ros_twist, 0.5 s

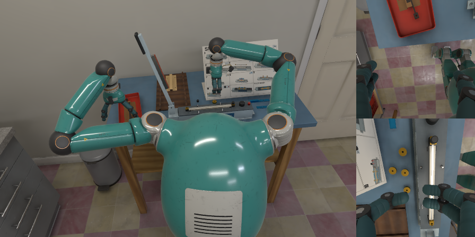R 431 -13 142, -1 1 -100, -99 -15 1, 20, tips 0 -19 130, 12 18 130, -12 18 130. L 183 404 173, 0 0 -100, 0 -100 0, 126, tips 0 75 145, 12 -74 147, -12 -74 147. Base. Camera -555 18 826, 74 13 -66, 11 -99 -8

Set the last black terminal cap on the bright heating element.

right_twist: {linear: {x: 0.155, y: 0.160, z: -0.036}, angular: {x: 0.01, y: 0.01, z: 0.00}}
right_gripper: {position: 0.021}
right_thumb: {thumb_x: 0.000, thumb_y: 0.000, thumb_z: 0.000}
right_index: {index_x: 0.000, index_y: 0.000, index_z: 0.000}
right_middle: {middle_x: 0.000, middle_y: 0.000, middle_z: 0.000}
left_twist: {linear: {x: 0.000, y: 0.000, z: 0.000}, angular: {x: 0.00, y: 0.00, z: 0.00}}
left_gripper: {position: 0.126}
left_thumb: {thumb_x: 0.000, thumb_y: 0.000, thumb_z: 0.000}
left_index: {index_x: 0.000, index_y: 0.000, index_z: 0.000}
left_middle: {middle_x: 0.000, middle_y: 0.000, middle_z: 0.000}
cmd_vel: {linear: {x: 0.000, y: 0.000}, angular: {z: 0.000}}
